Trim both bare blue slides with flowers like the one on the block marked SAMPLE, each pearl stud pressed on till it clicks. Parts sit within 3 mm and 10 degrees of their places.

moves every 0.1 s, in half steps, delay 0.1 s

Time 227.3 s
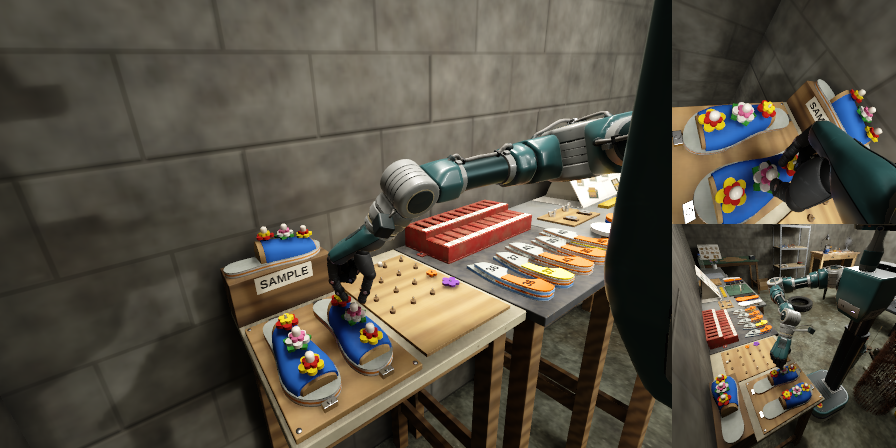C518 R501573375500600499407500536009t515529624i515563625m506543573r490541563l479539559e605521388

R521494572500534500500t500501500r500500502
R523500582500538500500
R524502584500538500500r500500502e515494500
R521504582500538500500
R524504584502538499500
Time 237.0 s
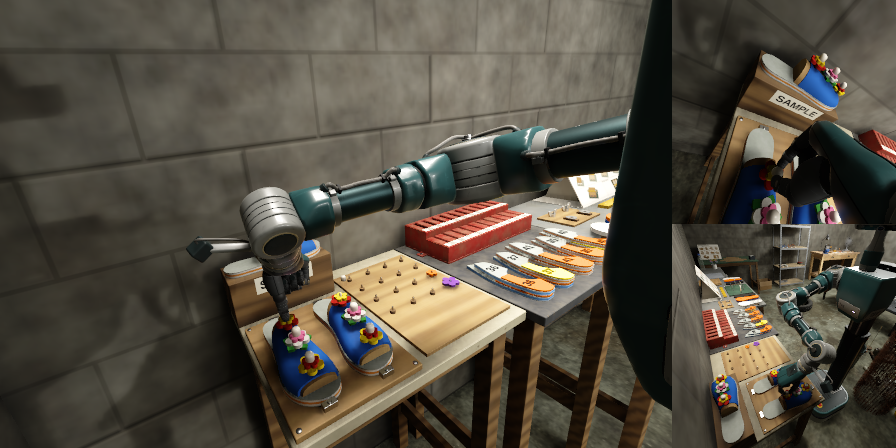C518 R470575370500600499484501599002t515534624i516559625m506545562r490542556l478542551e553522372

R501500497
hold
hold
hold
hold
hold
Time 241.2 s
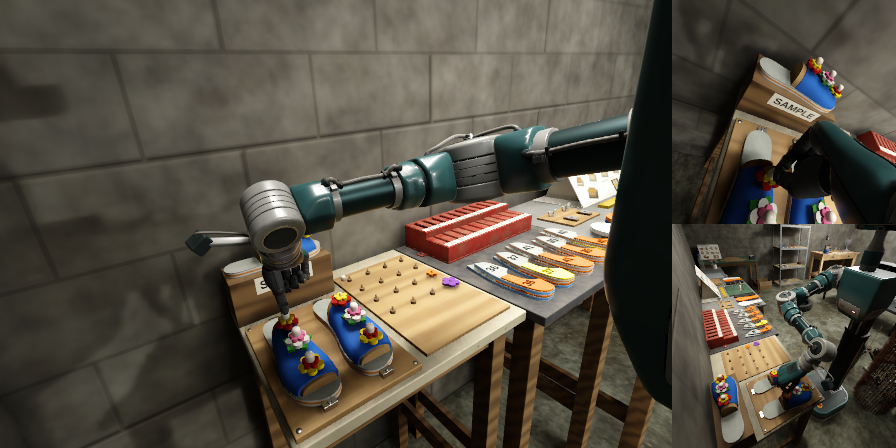C518 R470573370500600500484500599000t515542624i517551625m507544572r490540564l479539558e554522372

R501524497t505531483i507468481m500500497r500500497
R501526497t505526487i506473485m500500497r500500497
R499500498500500500500t504521491i504478489m500500497r500501497l500500498
R499500498499500498500t503516494i503483493m500500497l500501498
Rt503514495i503485494m500500499r499501499l500500499
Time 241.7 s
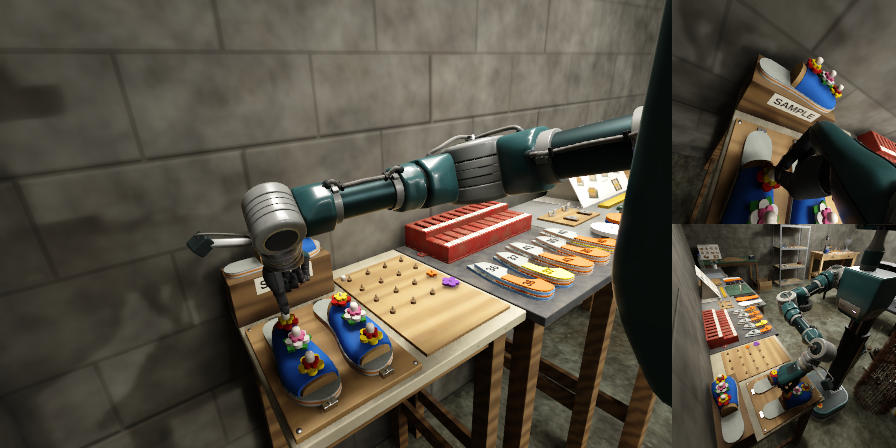C518 R470573370499600500484500599000t514542624i517550625m507544568r490540560l479540554e554522372

Rt503514495i502486494m500500501r499501501l500500501
Rt503508497i501492497
Rt502510498i499492497m500500503r500500503l500499503
Rt503508498i496497498
R504500498i500493497m500500502
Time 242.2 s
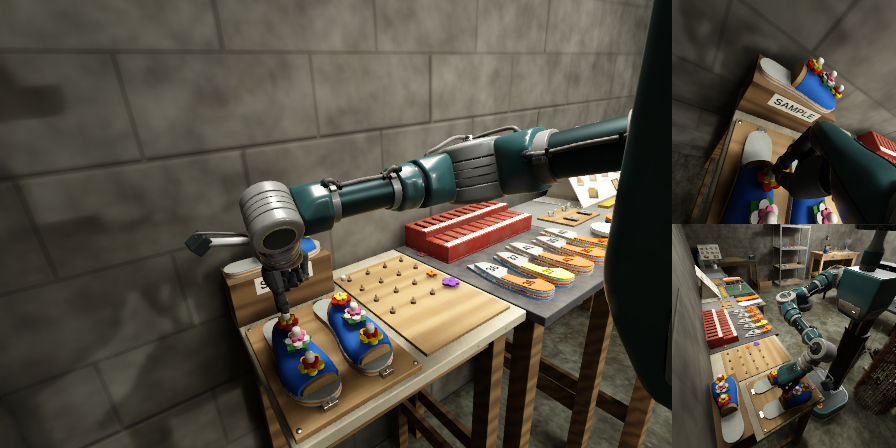C518 R469573370499600500484500599000t512542624i519549625m507544568r490541560l478540555e554522372

R508488503t505504499i500497499m500500502r500500502l501500501
R510472513500498500500t505494500i499507500m500499503r500500502l501500502
R518460536500496500500t504486501i497516501m500500504r500500502l501499502
R527456560500494500500t504486500i497518501r500500502l500500502
R536458581500492500500t501490500i498511500r500500502l500500502
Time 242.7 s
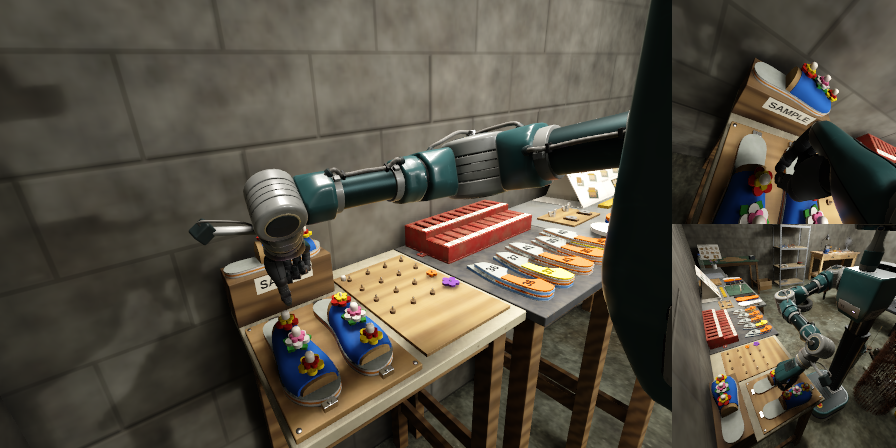C518 R471568373500600500482500598000t514538624i517555625m507543572r490541564l479539558e556520374

R540460590500490500500e561468539
R542466595500490500500r500499501
R543472597500490500500
R544482599500492500500
R543490601500492500500
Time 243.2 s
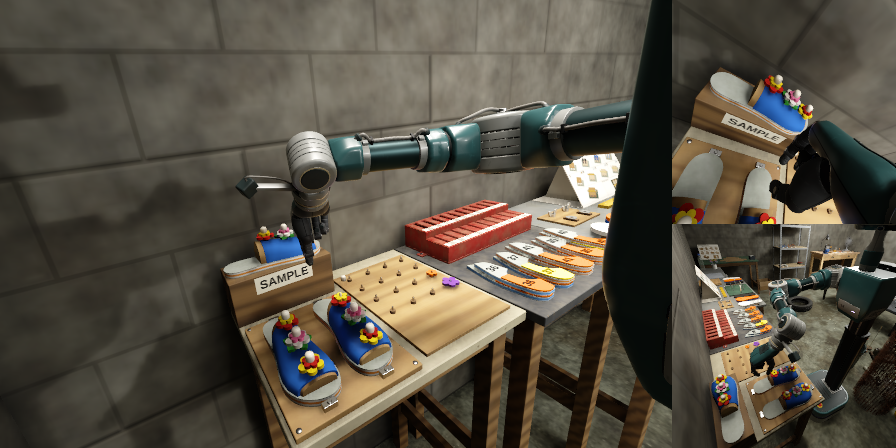C518 R481559396500600499475500597012t515528624i515566625m507544574r490540566l479539560e571514383

R542504600500492500500
R541516598500490500500e542502512
R539536592502490499500e534512507
R534552586503492501500e523522503
R526576569501492502500e514534498
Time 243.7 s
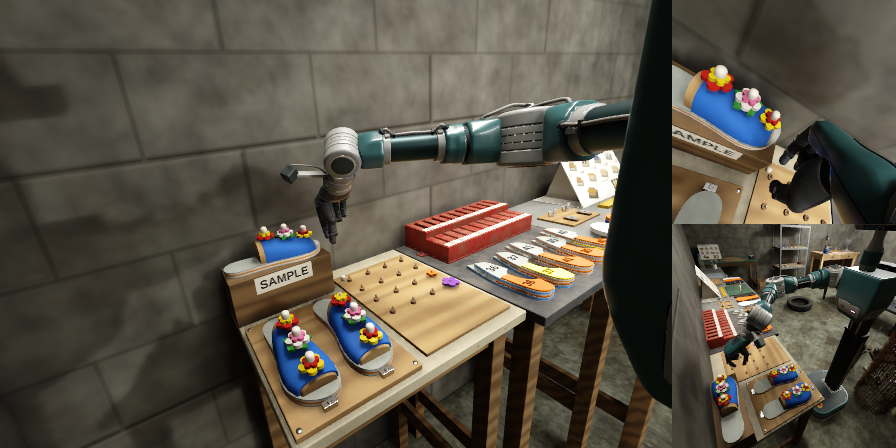C518 R491560420500600499468501595012t515528624i515566625m507544574r490540566l479539560e583514387

R517588554500490500500
R511592535500492500500
R504586518503492501500
R501572506
R498554501
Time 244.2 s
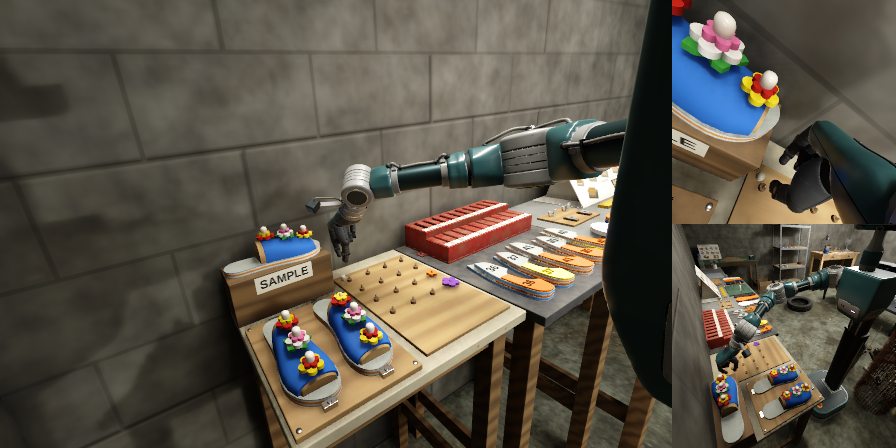C518 R496582436500600499460501592012t515528624i515566625m507544574r490540566l479539560e585523385

R497530497500498500500
R498512496
hold
hold
R499502498501516502500
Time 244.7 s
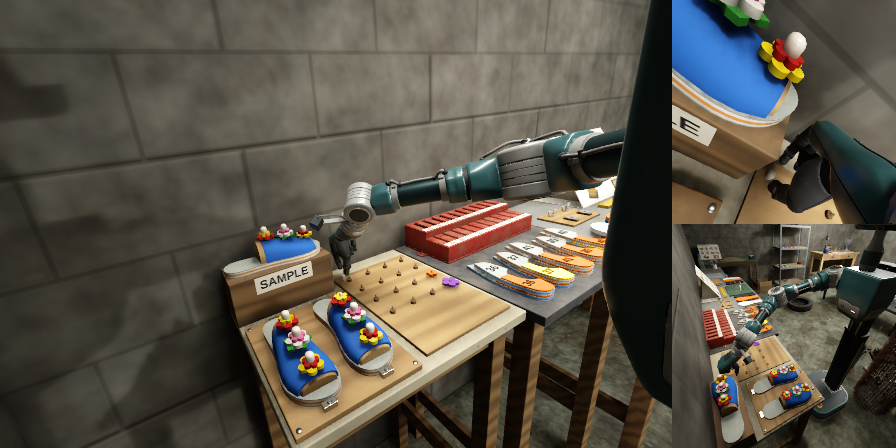C518 R495590436500600499458501591012t515528624i515566625m507544574r490540566l479539560e584527384

R499504498501530502500
R498506496500538500500e465500491
R497506497502536499500
R499510498502524499500
R500516496
